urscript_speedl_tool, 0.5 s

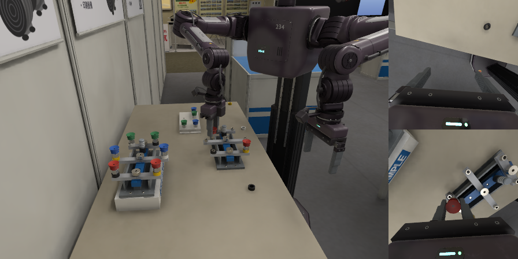R 65 464 940, 0 100 1, 58 0 82, 32. L 358 420 662, 0 100 0, -20 0 98, 110. Base. Camera 609, -1 44 90, 100 2 0

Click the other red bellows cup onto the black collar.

speedl(in_tool([-0.023, -0.023, 0.012, -0.01, 0.01, 0.00]), a=5) # right
rq_move(255) # right
speedl(in_tool([0.000, 0.001, -0.001, 0.00, 0.00, 0.00]), a=5) # left
rq_move(0) # left
set_base([0.000, 0.000, 0.000])
